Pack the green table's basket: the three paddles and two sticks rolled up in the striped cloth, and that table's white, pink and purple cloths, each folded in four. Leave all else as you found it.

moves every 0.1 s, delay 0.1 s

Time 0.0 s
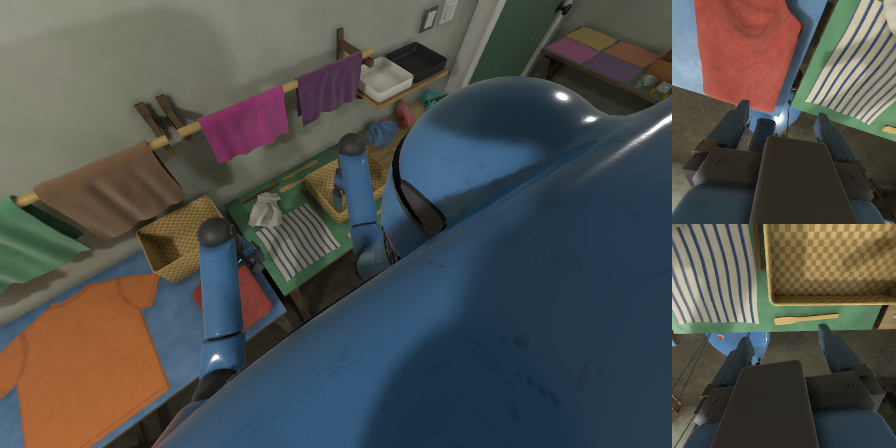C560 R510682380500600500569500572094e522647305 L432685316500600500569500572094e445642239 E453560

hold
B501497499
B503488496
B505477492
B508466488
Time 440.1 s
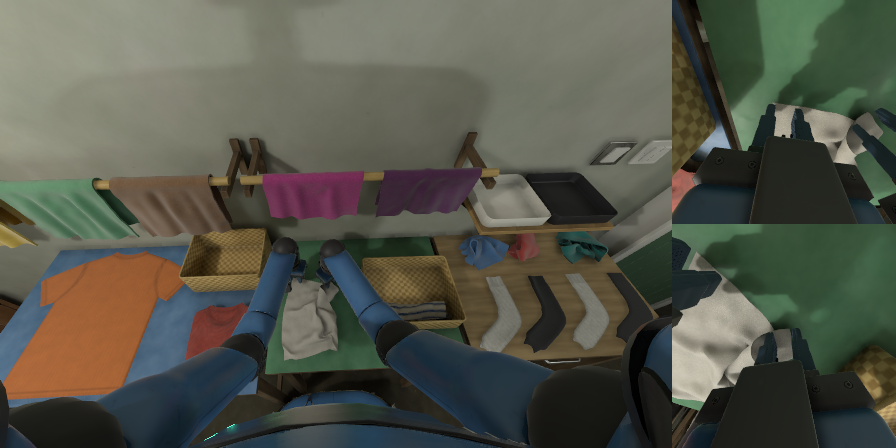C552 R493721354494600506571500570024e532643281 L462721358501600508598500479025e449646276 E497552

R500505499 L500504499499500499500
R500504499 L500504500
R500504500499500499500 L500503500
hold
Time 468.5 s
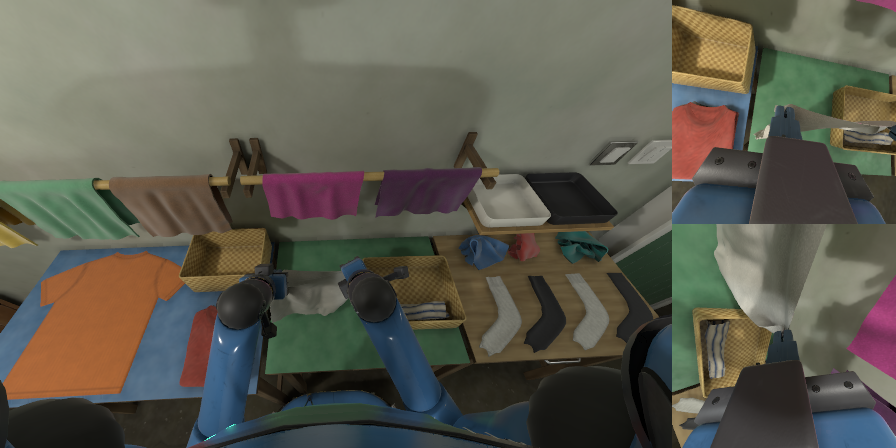C552 R509651328491577564455440566002e553654240 L461651326505577564600494499002e440653227 E497552

hold
hold
hold
hold
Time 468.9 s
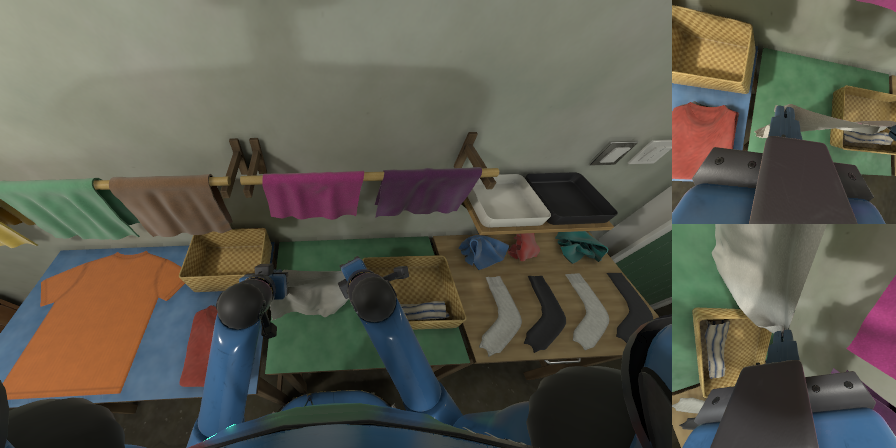C552 R509651328491577564455440566002e553654240 L461651326505577564600494499002e440653227 E497552

hold
hold
hold
hold
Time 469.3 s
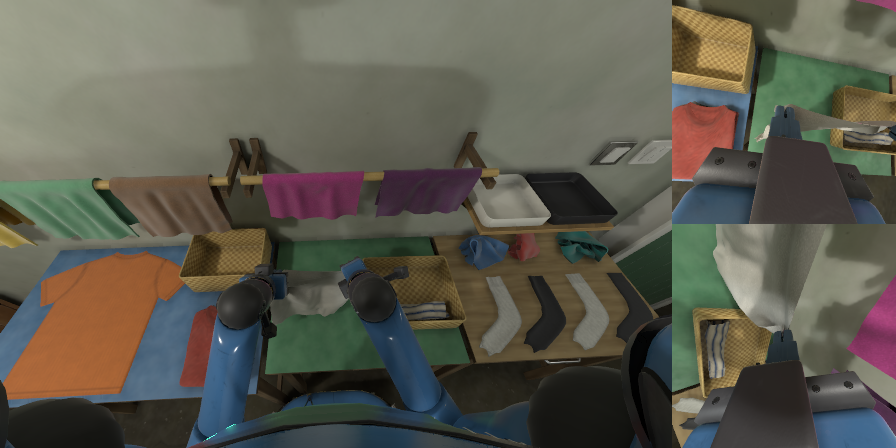C552 R509651328491577564455440566002e553654240 L461651326505577564600494499002e440653227 E497552

hold
hold
hold
hold
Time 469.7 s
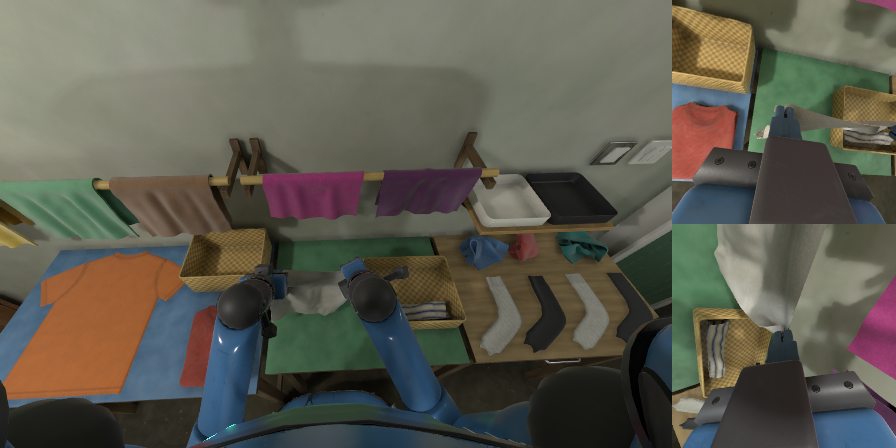C552 R509651328491577564455440566002e553654240 L461651326505577564600494499002e440653227 E497552

hold
hold
hold
hold
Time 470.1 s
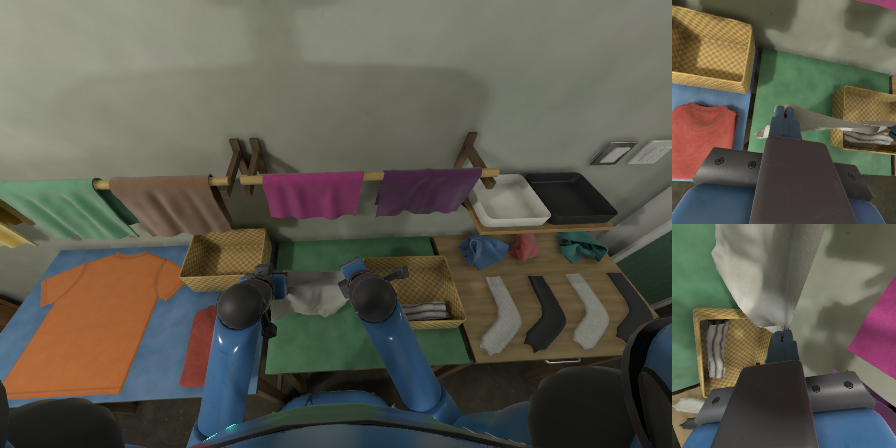C552 R509651328491577564455440566002e553654240 L461651326505577564600494499002e440653227 E497552

hold
hold
hold
hold
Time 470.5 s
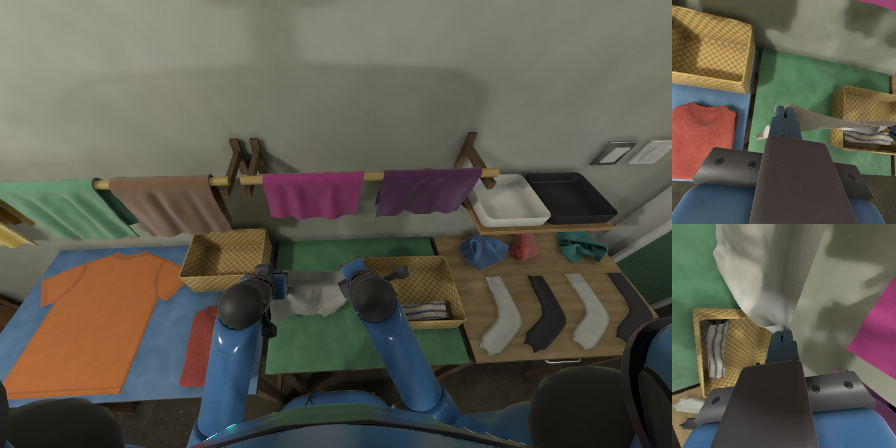C552 R509651328491577564455440566002e553654240 L461651326505577564600494499002e440653227 E497552

hold
hold
hold
hold
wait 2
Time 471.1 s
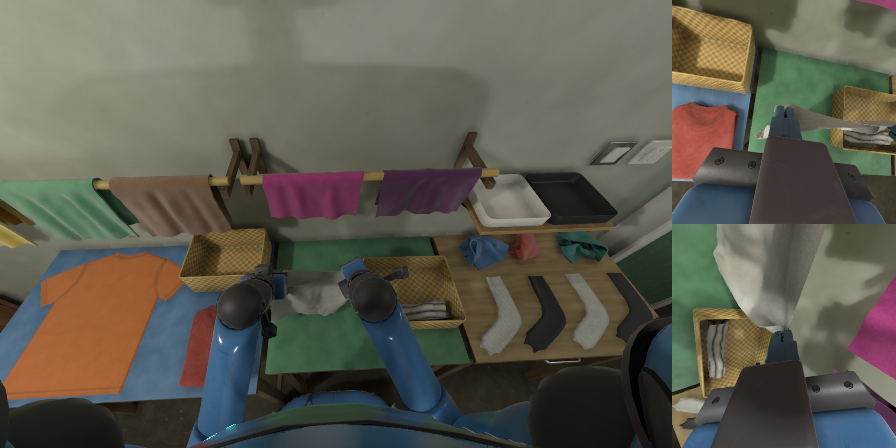C552 R509651328491577564455440566002e553654240 L461651326505577564600494499002e440653227 E497552

hold
hold
hold
R499497529 L499497529
R498496548 L498495549
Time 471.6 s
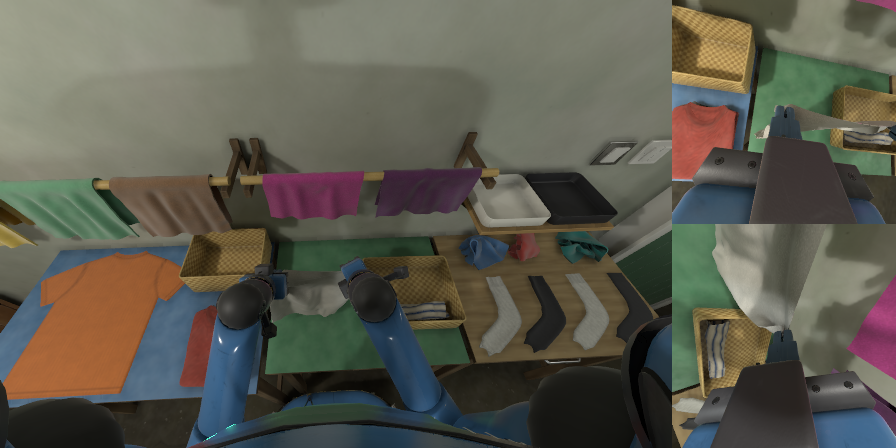C552 R509651330491577564455440566002e553654240 L461651328505577564600494499002e440653227 E497552

R500500512 L499500512
R502503471 L501504471
R501498494 L500499494
R499494532 L499494532
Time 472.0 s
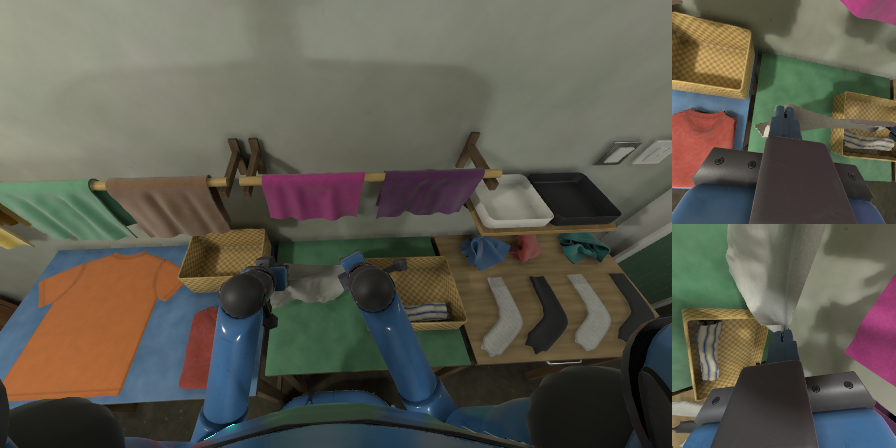C552 R509651331491577563455440567002e551653240 L461651330505577563600494499002e441653228 E497552

R500499508 L500499507
R501506465 L501506463
R502503461 L501503460
R502498479 L501498480501500500500
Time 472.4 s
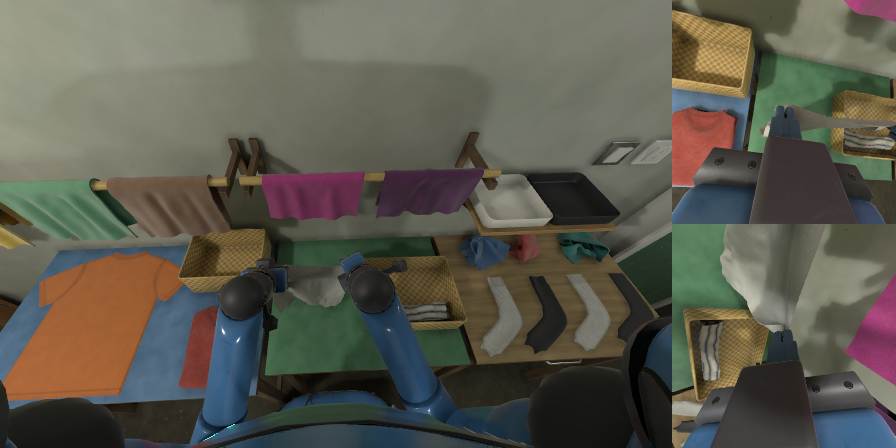C552 R509651329491577563455440566002e551653240 L461652327505577563600494499002e441653228 E497552

hold
L500500501
hold
hold
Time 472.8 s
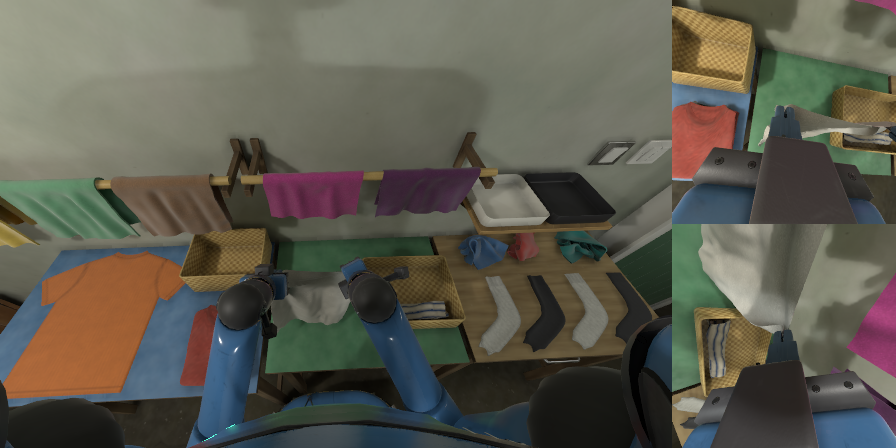C552 R510651329491576564455440566002e553654240 L461651327505576564600494499002e439653227 E497552

hold
hold
R500498496 L500499496
R500498496 L500499496
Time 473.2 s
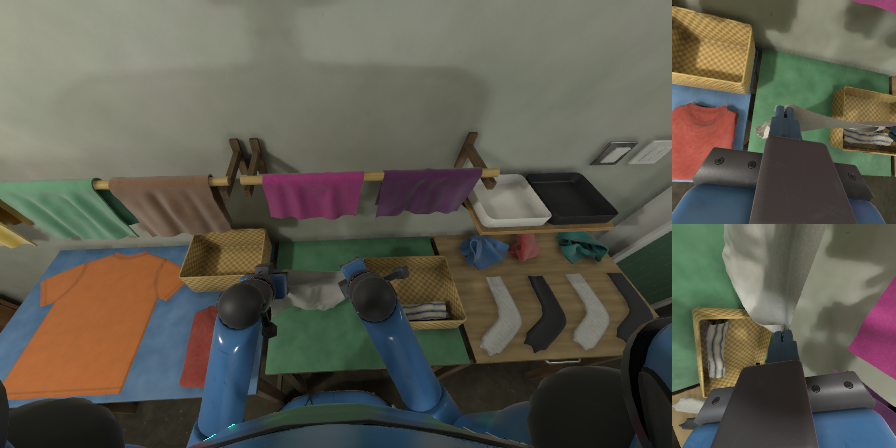C552 R510651328491577564455440566002e553654240 L461651327505577564600494499002e440653227 E497552

hold
hold
hold
hold
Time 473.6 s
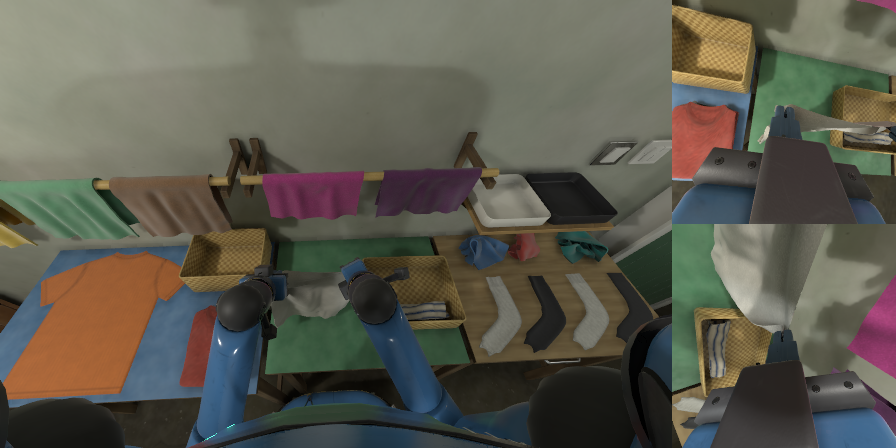C552 R509651327491577564455440566002e554654239 L461651326505577564600494499002e439653226 E497552

hold
hold
hold
hold
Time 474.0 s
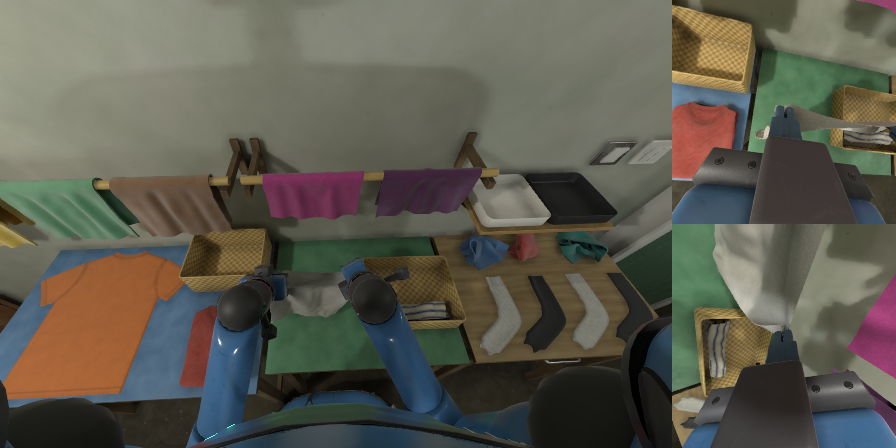C552 R509651328491577564455440566002e554654240 L461651326505577564600494499002e439653226 E497552

hold
hold
hold
hold
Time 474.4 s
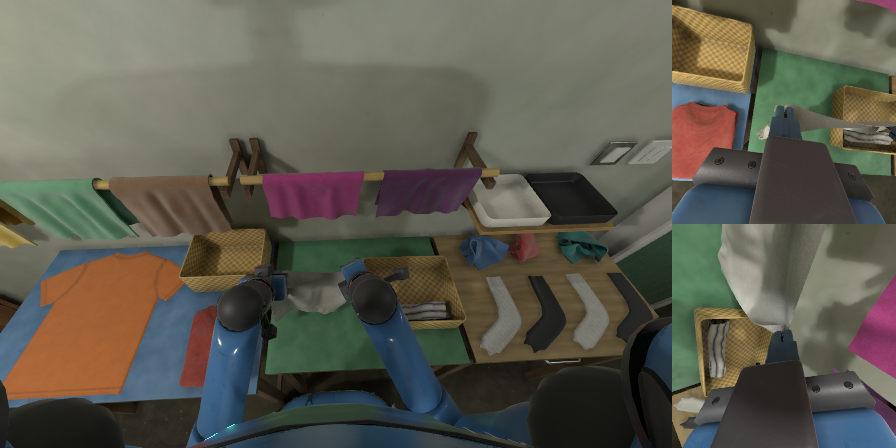C552 R509651327491577564455440566002e554654239 L461651326505577564600494499002e439653226 E497552

hold
hold
hold
hold
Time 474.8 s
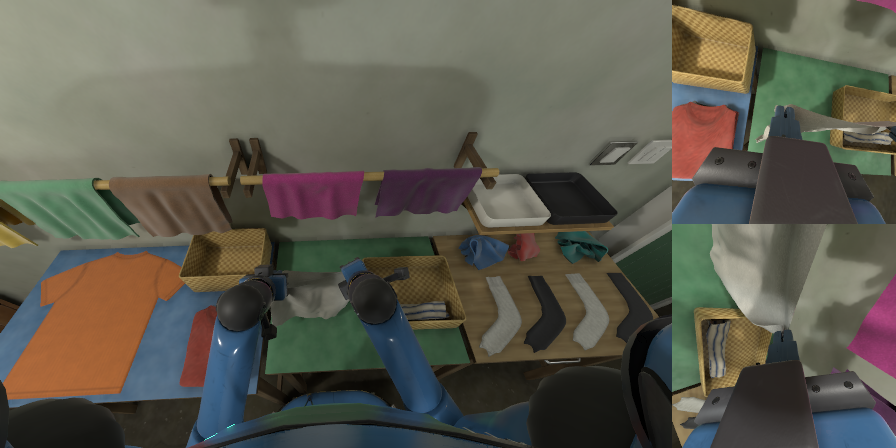C552 R509651328491577564455440566002e554654239 L461651326505577564600494499002e439653226 E497552

hold
hold
R500500510 L499500509
R499501520 L498500520
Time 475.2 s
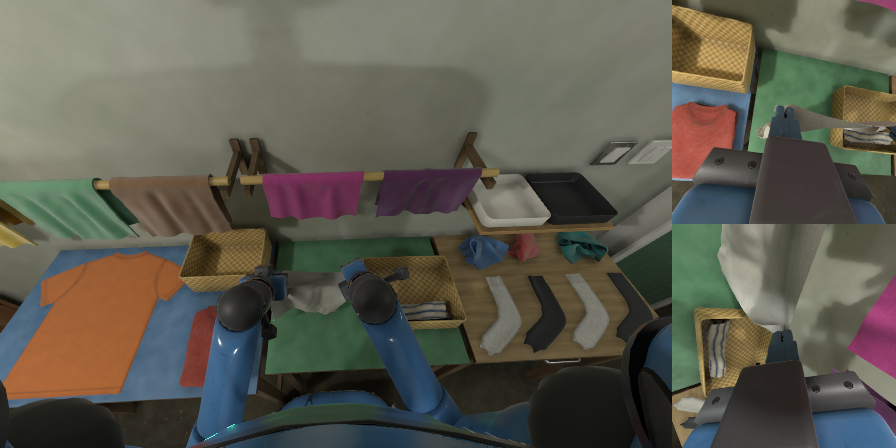C552 R509651328491577564455440566002e554654240 L461651326505577564600494499002e439653226 E497552

R498502528 L497501528
R498502533499500500500 L497502533499500501500
R497501535 L497501536
R497501535 L497501535
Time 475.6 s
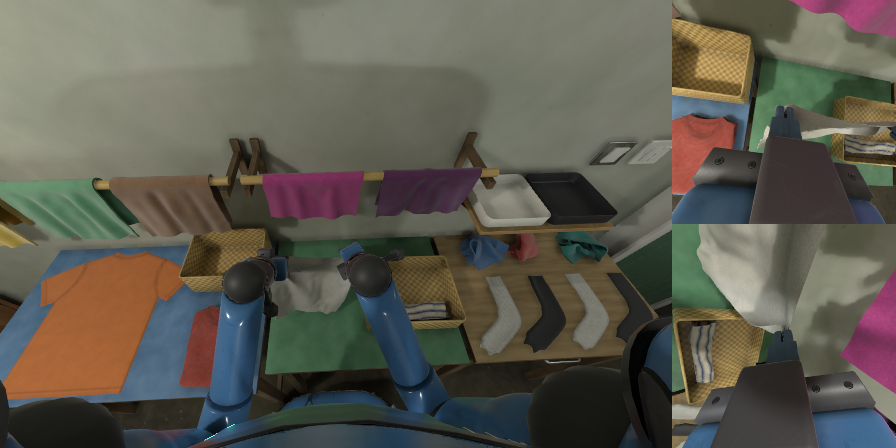C552 R509652341491577563455441567002e548654247 L460652339504577563600495499002e443654237 E497552

R498502532500500501500 L497501531499500500500
R498502528499500501500 L497501527
R499502520499500500500 L498502520499500500500
R499504512499500500500 L499504513499500500500
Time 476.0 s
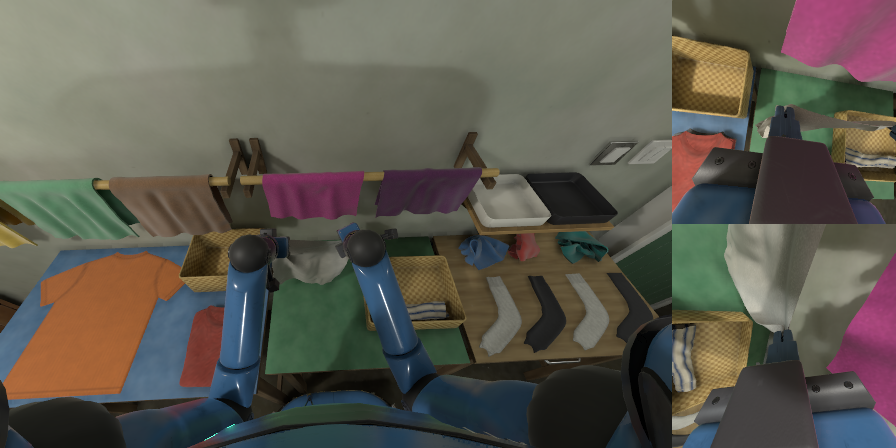C552 R508653355490578562456441568002e543652258 L459653353504578562600495499002e445653251 E497552

R500509504498500500500 L499509504497500500500
R500514496496500499500 L500514496496500500500
R501518491495500499500 L500518491495500500500
R501521489494500500500 L500522488494500500500
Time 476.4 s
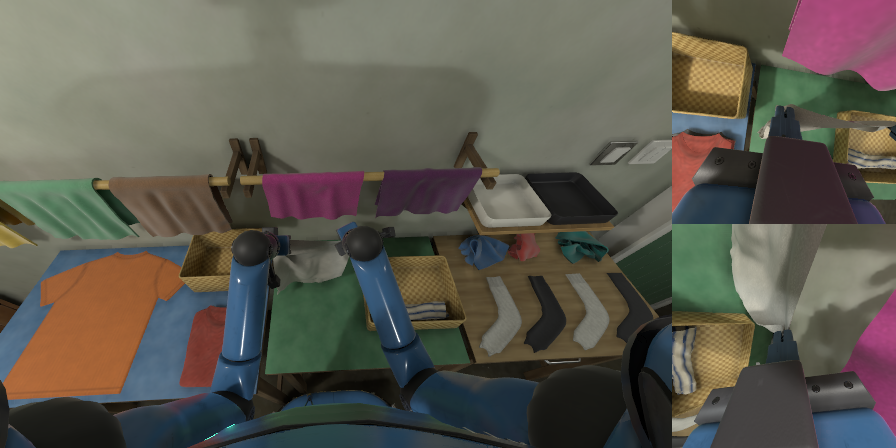C552 R508657356491581558455444570002e542652260 L459657354505581559600495499002e446652253 E497552

R501522488494501500500 L500522488494499500500
R501521487494501500500 L501520488494499500500
R501520487494500499500 L501520487494500500500
R501520486494500499500 L500520486494500500500
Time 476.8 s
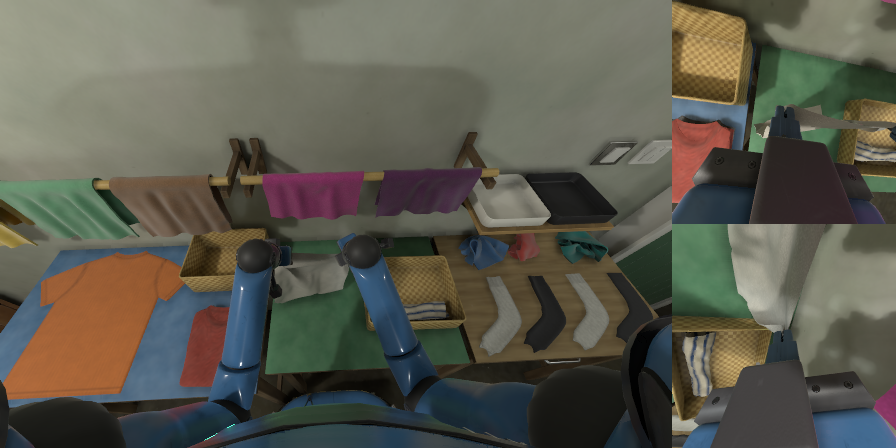C552 R508667350491586550456452575002e544652257 L459667349504586551600495500002e445653249 E497552

R500520485494500500500 L500520485494500499500
R501520484494500500500 L501520484494500499500
R501520483494500500500 L501520483494500500500
R501520483494500500500 L501520482494500500500
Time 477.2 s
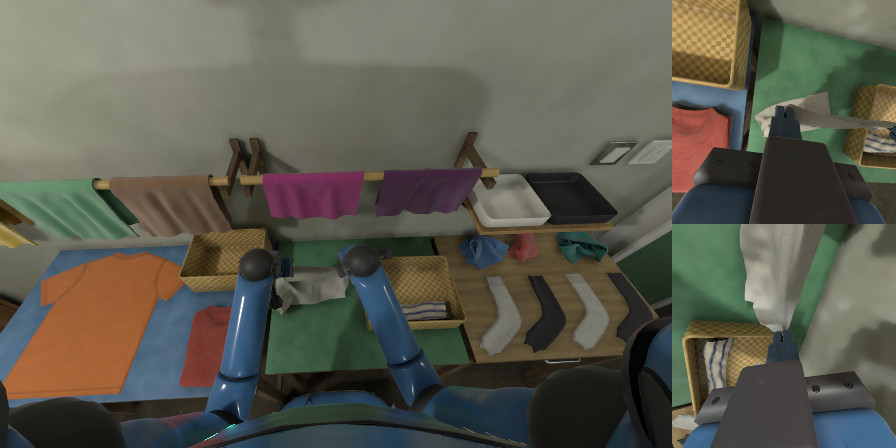C552 R508677344491590542455459580002e546653253 L459677342505590542600494501002e444654245 E497552

R501519483494500499500 L501519483494500500500
R501519482494500499500 L501519482494500500500
R501519482494500500500 L501519482494500500500
R501519482494500500500 L500520482494500500500
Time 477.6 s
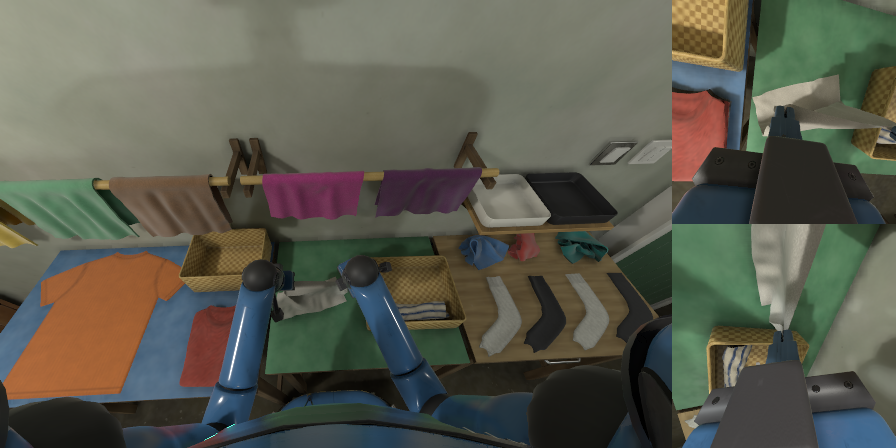C552 R508685336492594534455466583002e548653249 L460685334505594534600494501002e443654239 E497552

R501519483494500500500 L500519483494500499500
R501519483494500500500 L501518483494500499500
R501518483494500499500 L501518483494500500500
R501518484494500499500 L501518483495500500500
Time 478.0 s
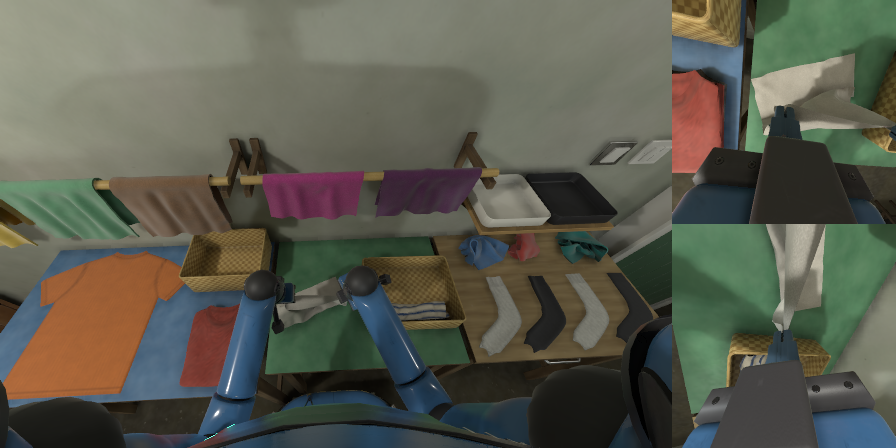C552 R509694328492596525455474586002e550654245 L460694326506597525600493502002e442654235 E497552

R501518483494500500500 L501518483494500500500
R501518482494500500500 L500518483494500500500
R501518483494500499500 L500518483494500500500
R501518483494500499500 L501518483494500500500
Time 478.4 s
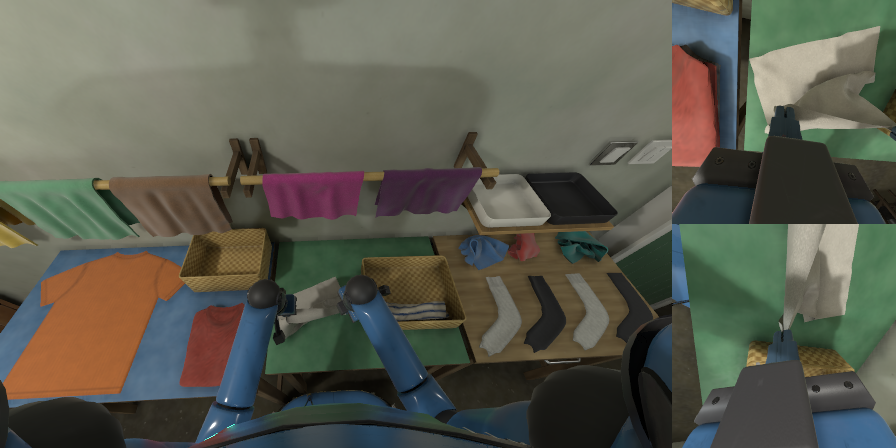C552 R509702320492598516455482588002e552654242 L460702319506598517600494502002e442653231 E497552

R501517483494500500500 L501517483494500499500
R501517483495500500500 L501517483494500499500
R501516483495500500500 L501516483495500500500
R501516483494500500500 L501516483495500500500
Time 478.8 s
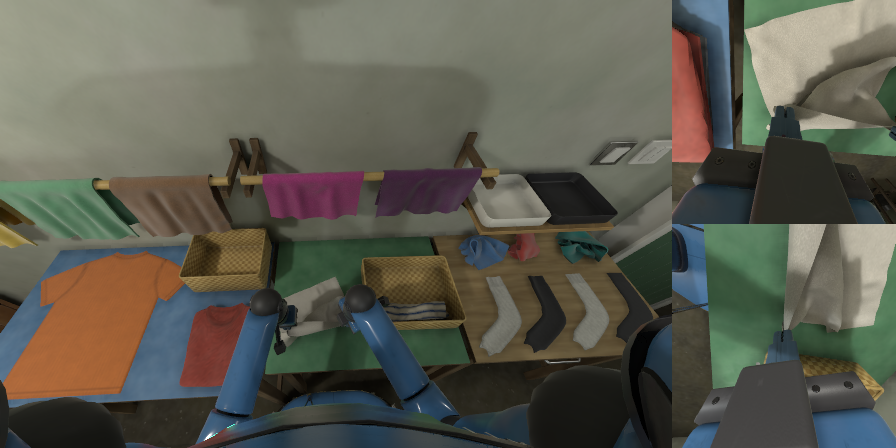C552 R509710313493599508455490589002e553654239 L461710311506599508600493503002e441653229 E497552

R501515484494500500500 L500515484495500500500
R501515484495500499500 L500515484495500500500
R501515483495500499500 L501515483495500500500
R501515483495500500500 L501514483494500500500
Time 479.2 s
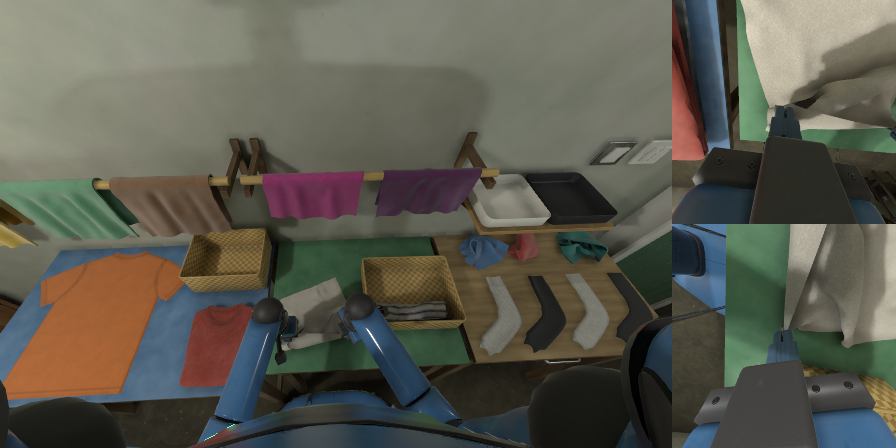C552 R509717305493600500455497589002e554654238 L461717304506600500600494503002e440653226 E497552

R501512485495500500500 L501512484495500499500
R501510487496500500500 L501510487496500499500
R501505493 L500506493
R501502498
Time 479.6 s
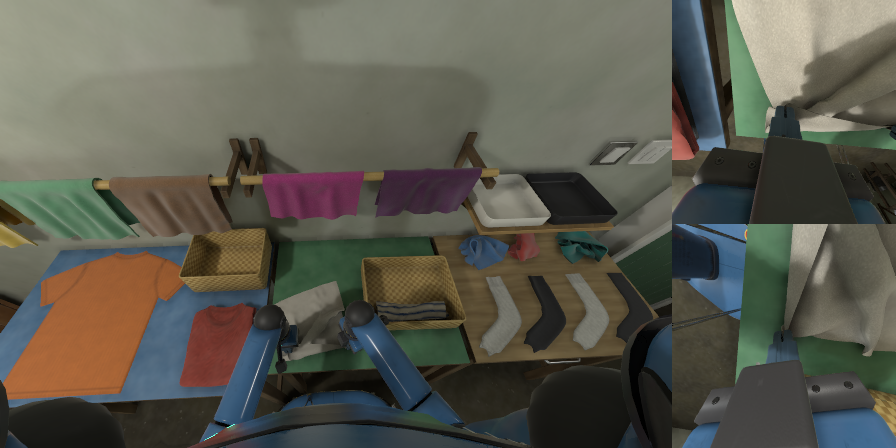C552 R510722299493600493455503589002e555653236 L461722298507600493600493504002e440653224 E497552

hold
hold
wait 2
L500500501
L499500503
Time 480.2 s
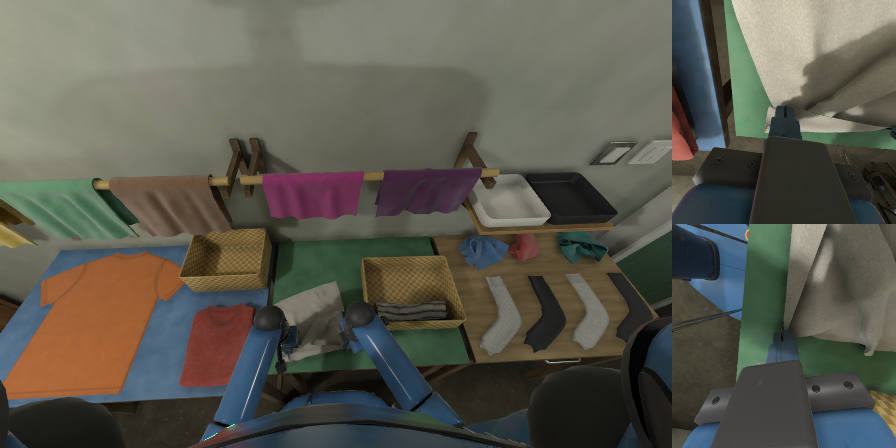C552 R510723299493600493455503589002e555653236 L461723297507600493600493504002e440652224 E497552

hold
L500500501
hold
hold
R500494502501499500500 L500495500501498501500
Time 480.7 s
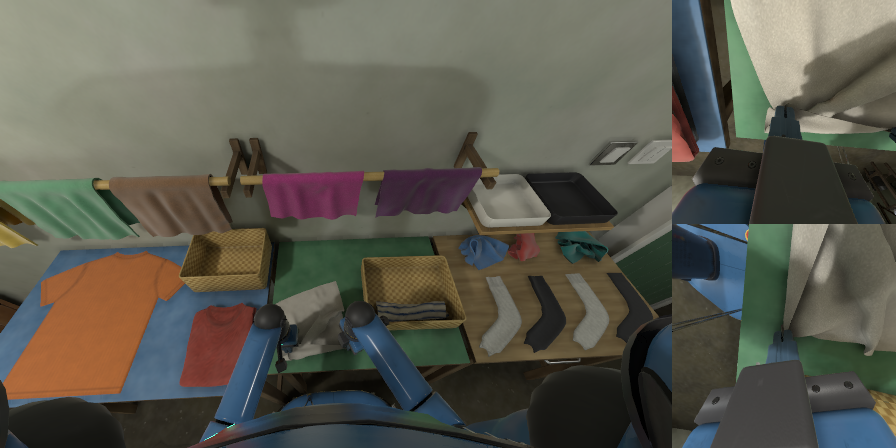C552 R510723299493600493455503589002e555653236 L461723298507600493600493504002e440653225 E497552

R499488505502498500500 L500489501501497502500
R499483508503498500500 L500486502501497503500
R499480509504497499500 L501484503502496503500
R499479510504497499500 L501482503502495503500
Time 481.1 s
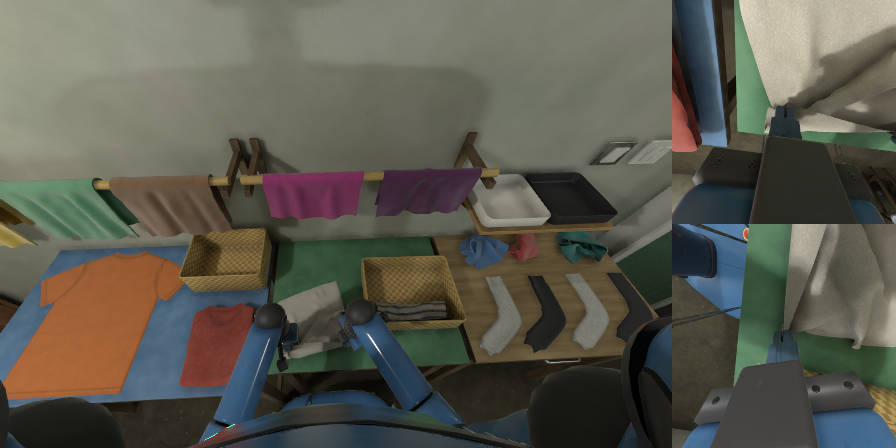C552 R510718301493600496453500588002e555653236 L461719299505600495600496507002e440653224 E497552

R499479511504497500500 L500482503502495503500
R498480512505497500500 L500483503502495502500
R498482512505496500500 L500483503503494502500
R498483515505495500500 L500484506503494502500
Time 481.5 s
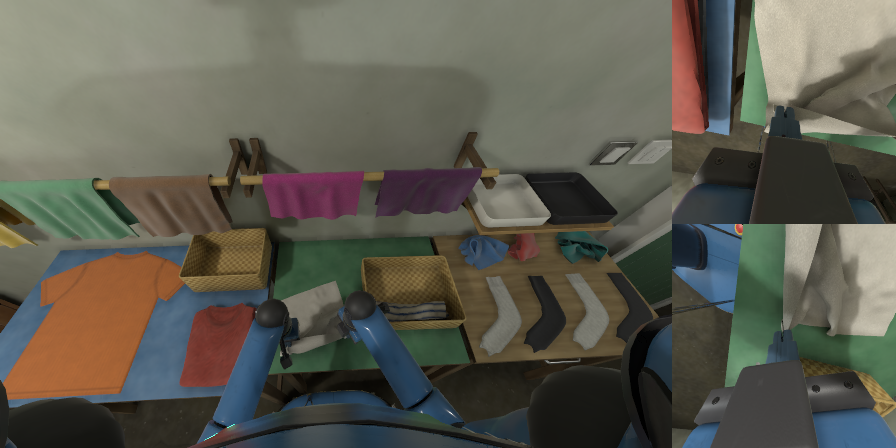C552 R509709306493600503449494586002e555653237 L461711300501600499599499515002e439652224 E497552

R498484518505495500500 L500485507503494502500
R498485521506494500500 L500484510505494502500
R498485523507493499500 L500484512505494502500
R498485523507493499500 L500486512505494502500
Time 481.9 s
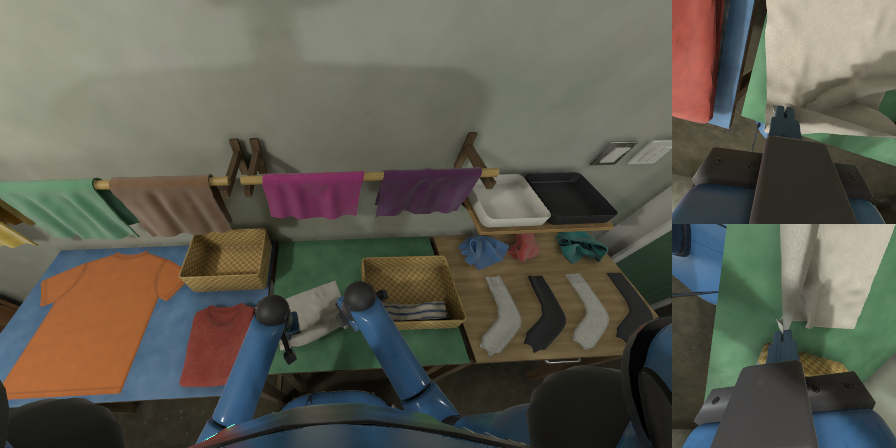C552 R508702314493599510442488581002e553654240 L461704303498600505597501524002e439653225 E497552

R498487522506494499500 L500487512505494501500
R498490519505495499500 L500489510504495501500
R498493514504496499500 L499491507503496501500
R499496507 L500495503502498500500
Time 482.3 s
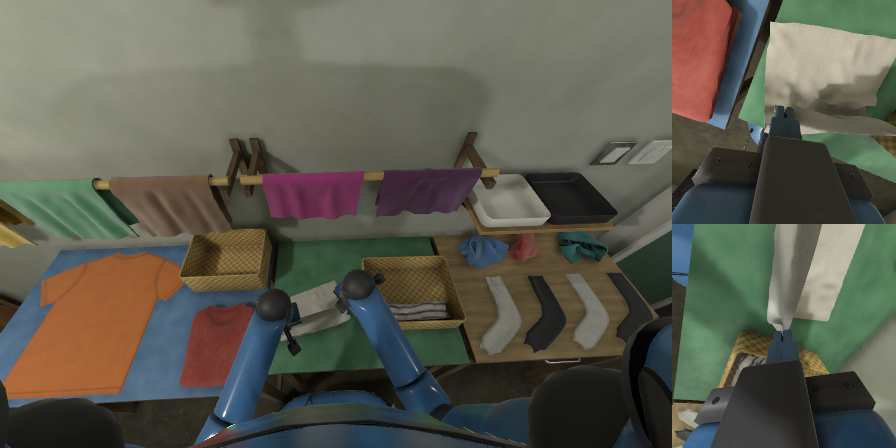C552 R508696323493598518435482574002e550654245 L461698308495599511595501532002e439653227 E497552

L500499501
L500500500
hold
hold
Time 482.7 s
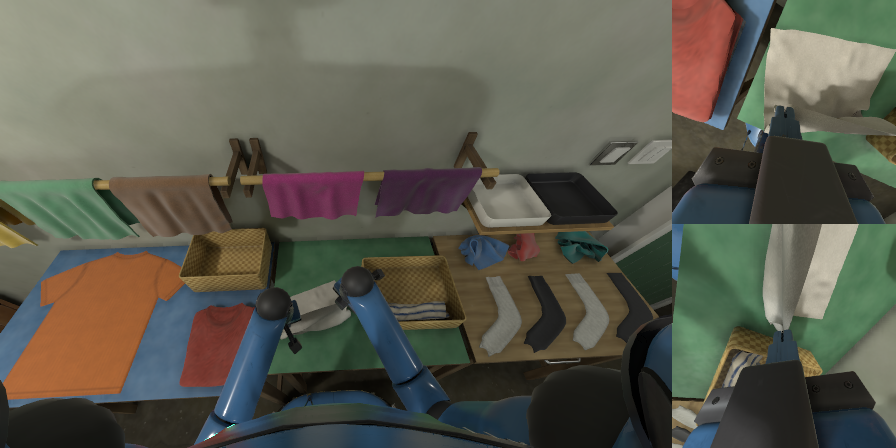C552 R507695325493598520433481572002e549654245 L461697309495599513594500534002e439653227 E497552

hold
R500500501
R500501502
R500501502
hold
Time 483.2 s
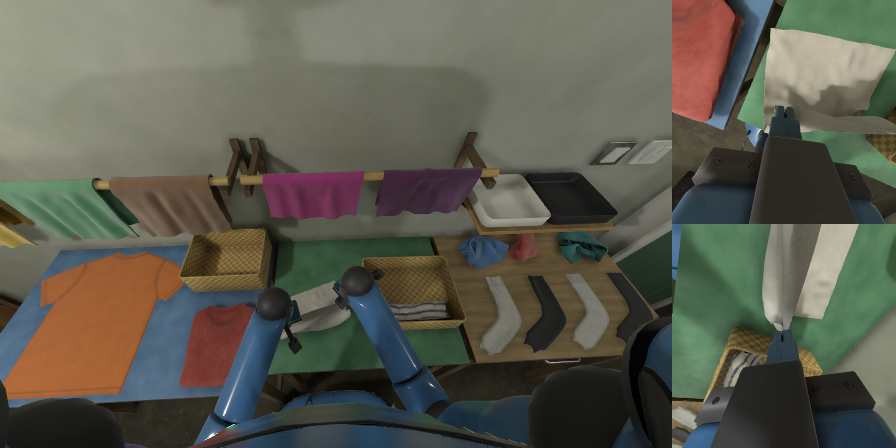C552 R507695326493598520433481572002e549654246 L461697309495599513594500534002e439653227 E497552

hold
R499501505 L499502504500499500500
R497503511 L497504508
R496505515 L496505511499499500500
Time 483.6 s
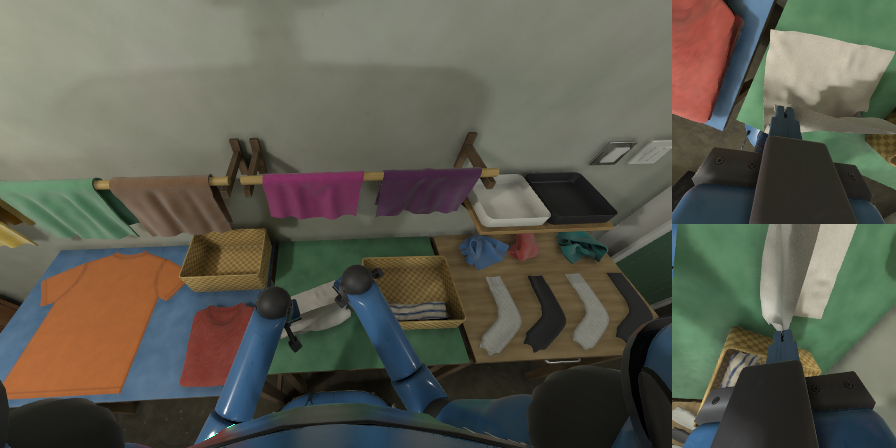C552 R507696328493598520433481572002e549654247 L461697311495599513594500535002e439653228 E497552

R496506518499499501500 L496505513499499500500
R496507519 L496506514499499500500
R495507520 L496506515499499500500
R494507520500500500500 L496507516499499499500
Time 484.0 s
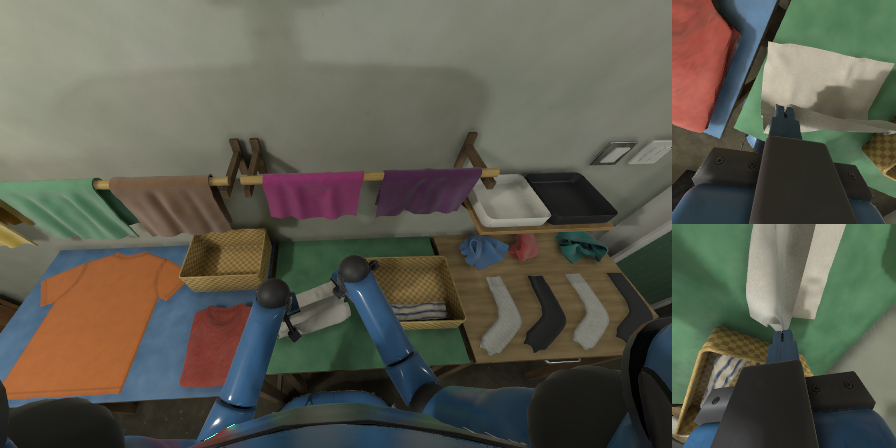C552 R505699335492598518433481572002e546653253 L459700316495599511593500536002e442653233 E497552

R495507519 L495507515
R495508518499500500500 L495507515499499500500
R495509518 L495508514
R494510518 L495509514499499500500
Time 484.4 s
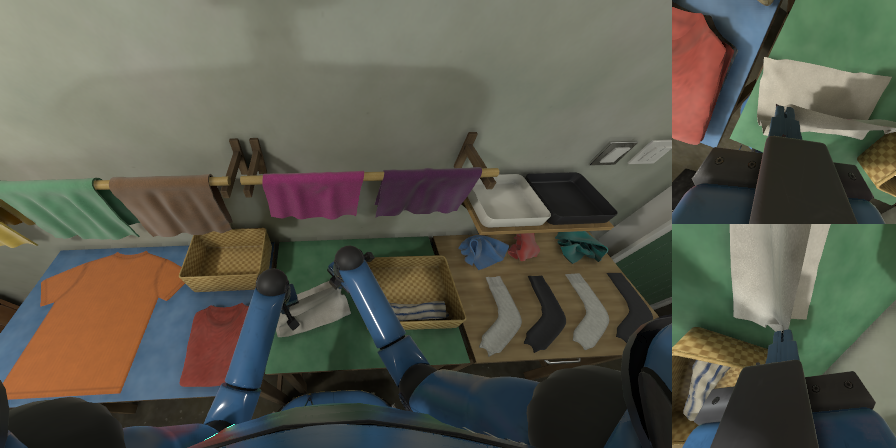C552 R503702343492598517433482572002e542651261 L458703323496599510593500537002e443654239 E497552

R494511517500500500500 L494510514499500499500
R493512517499500500500 L493511515498500499500
R493513517 L493513516
R493513516 L493514515498500500500
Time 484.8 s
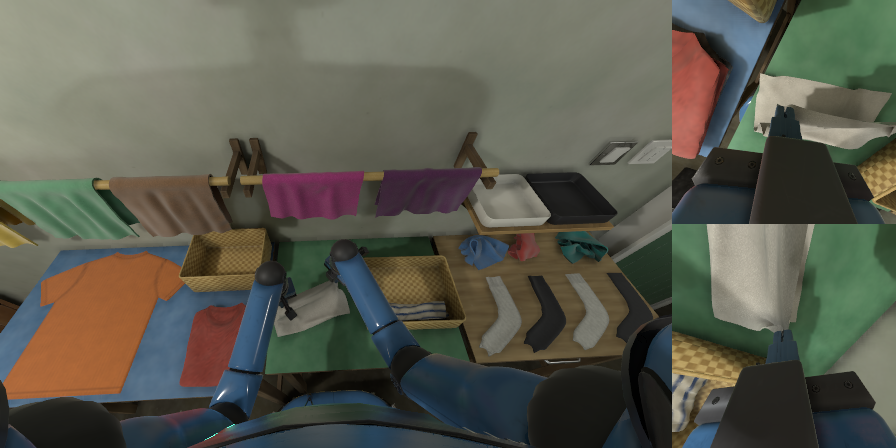C552 R499708352492598516433483572002e538649269 L455708331497600507593500538002e444653246 E497552

R494514514499500500500 L494513512497500499500
R496514510 L496513509498500499500
R498514506499500500500 L497514505498500499500
R499515502499500499500 L499514500498500499500
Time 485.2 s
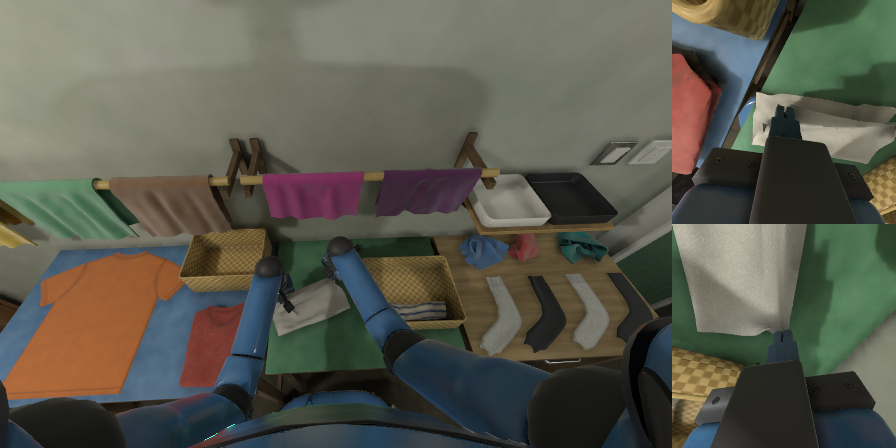C552 R497715357492599514433484573002e535646276 L453715335498600504593500538002e445652253 E497552

R501514499498500499500 L501514497498500500500
R502513497498500500500 L501513496498500500500
R502511497 L501511496498500499500
R501506499499500500500 L501506497
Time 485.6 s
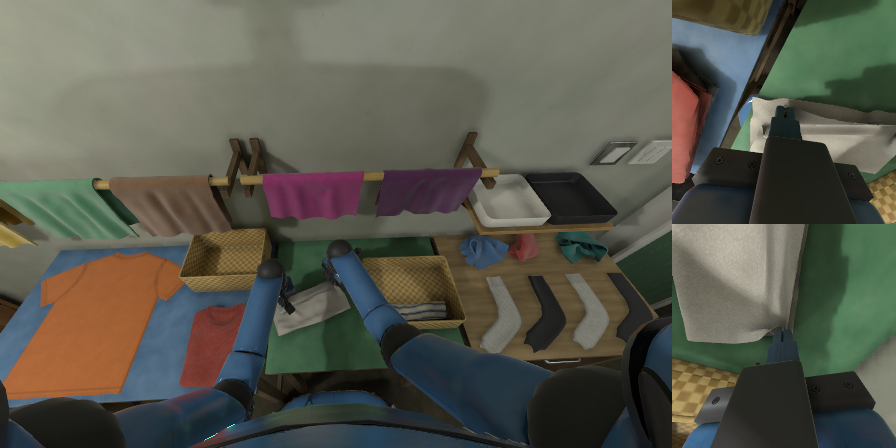C552 R497721357492599511433487573002e534644280 L453721335499600500593500538002e445652255 E497552

hold
R500501499
hold
L500500499500500501500
L500499499502500503500
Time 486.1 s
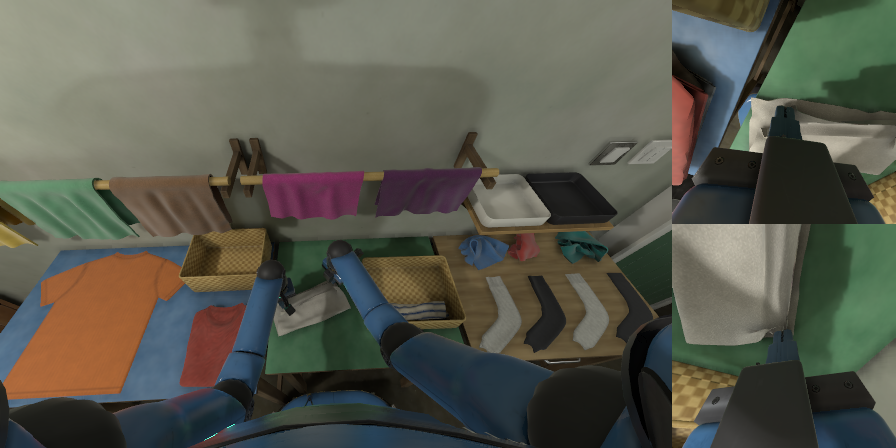C552 R497722357492599510433487573002e534644280 L453722334500600500592500538002e445652256 E497552

L500497500505500506500
L500495500507500508500
L500494499507500509500
L500493499508500511500
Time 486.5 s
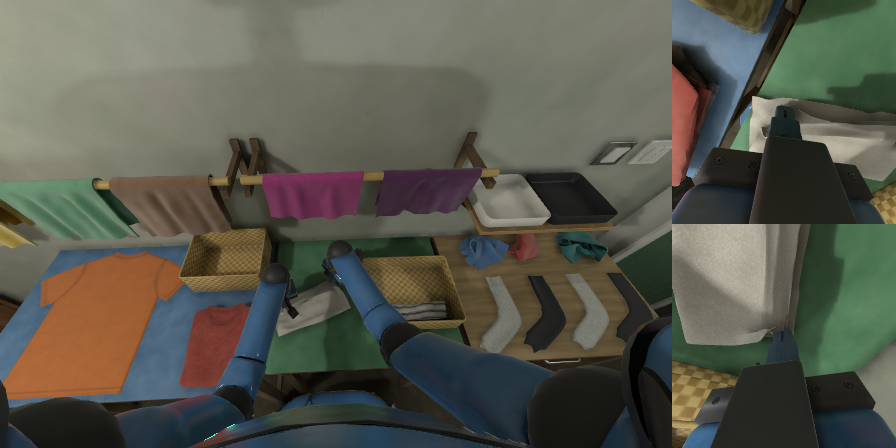C552 R497722357492599510433487573002e534644280 L453721334492599507592505538002e445653252 E497552

L500493499509499512500
L500493499510498512500
L500493499509498512500
L500493499509498511500
